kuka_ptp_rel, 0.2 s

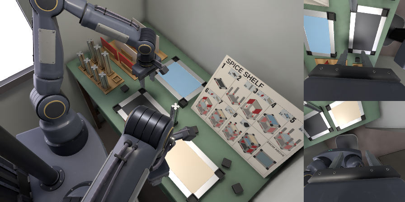R joints -66 -11 -29 106 -21 96 39, 278 -176 1146, -1 0 -100, 0 -100 0, 70. L joints 13 23 25 105 -33 62 -44, 433 206 961, 1 0 -100, -95 -30 -1, 42. Torso joints 496. Base. Camera 211 -342 1746, 22 49 -85, 92 -40 0

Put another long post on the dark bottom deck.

R: PTP_REL {A1 0.32, A2 1.07, A3 -0.62, A4 -0.82, A5 0.20, A6 -0.44, A7 -0.96}
L: PTP_REL {A1 5.97, A2 -4.78, A3 -1.40, A4 2.77, A5 1.94, A6 -1.17, A7 -7.25}
